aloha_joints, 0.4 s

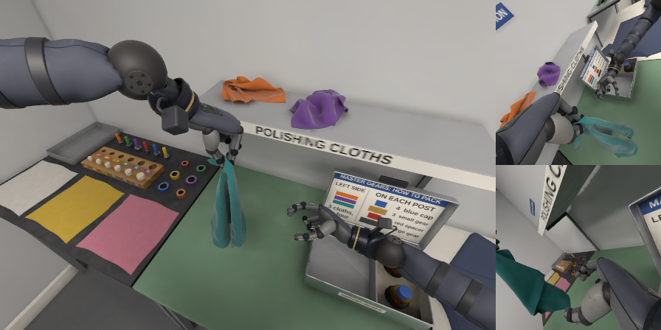R joints 11 57 -42 105 155 -23 -26, 452 -128 210, -10 98 -17, 99 10 0, 60, tips 15 9 125, 24 84 125, 6 84 125, -10 40 66, -21 39 59. L joints 123 40 -109 114 110 -47 7, 464 47 422, 0 0 -100, -46 89 0, 0, tips 15 -43 124, 25 -48 125, 5 -49 125, -10 -43 56, -22 -42 51. Torso joints 805. Head 0 43. Camera 133 0 722, 73 0 -68, 0 -100 0
[2.148, 0.706, -1.904, 1.985, 1.912, -0.817, 0.124, 0.00, 0.015, -0.043, 0.124, 0.025, -0.048, 0.125, 0.005, -0.049, 0.125, -0.010, -0.043, 0.056, -0.022, -0.042, 0.051, 0.188, 1.001, -0.734, 1.841, 2.712, -0.394, -0.450, 0.63, 0.015, 0.009, 0.125, 0.024, 0.084, 0.125, 0.006, 0.084, 0.125, -0.010, 0.040, 0.066, -0.021, 0.039, 0.059, 0.805, 0.000, 0.750]

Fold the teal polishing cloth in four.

[2.029, 0.699, -1.791, 1.884, 2.108, -0.920, -0.310, 0.00, 0.019, -0.070, 0.111, 0.019, -0.034, 0.118, 0.005, -0.035, 0.117, -0.010, -0.042, 0.056, -0.021, -0.042, 0.051, 0.190, 1.003, -0.735, 1.844, 2.712, -0.393, -0.447, 0.62, 0.015, 0.009, 0.125, 0.024, 0.084, 0.125, 0.006, 0.084, 0.125, -0.010, 0.040, 0.065, -0.021, 0.039, 0.059, 0.804, 0.000, 0.750]
